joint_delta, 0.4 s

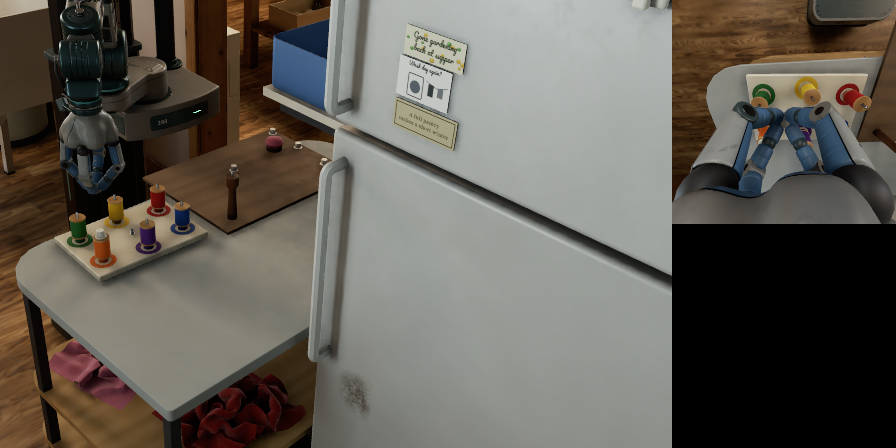R joints 62 -27 26 83 0 71 -79, 489 -393 137, 0 0 -100, 72 69 0, 10, tips 0 -14 157, 15 0 157, 0 16 157, -14 0 158. Torso joints 530. Camera 1808 -1103 988, -57 62 -54, 70 71 7

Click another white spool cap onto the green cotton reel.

R502540568425507502452490t500505497i489500494m500491495r511500494
